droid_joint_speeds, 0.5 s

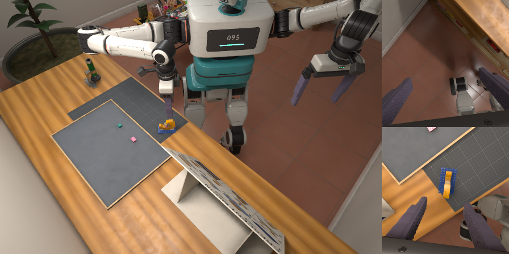R joints 114 71 -97 134 -74 95 -21, 313 -268 951, 1 0 -100, -100 9 -1, 70. L joints 135 36 -114 86 -56 98 -135, 462 213 1099, 0 0 -100, 0 -100 0, 128. Torso joints 304. Base. Camera 958 -249 1665, -60 6 -80, 10 99 0

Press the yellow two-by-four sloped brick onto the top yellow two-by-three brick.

[0.01, 0.00, 0.02, -0.01, 0.02, 0.02, 0.00, 0.45, 0.00, 0.00, 0.00, 0.00, 0.00, 0.00, 0.00, 0.00, 0.000, 0.000, 0.000, 0.000]
